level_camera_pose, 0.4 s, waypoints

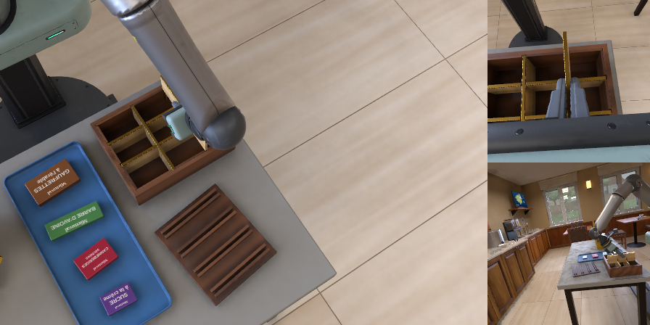R -74 1042 527, -37 75 55, 83 0 56, 4. Camera 1148, 4 93 36, 100 -5 0
R481761382463575555583500556004

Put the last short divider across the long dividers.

R481766382463575555583500556000
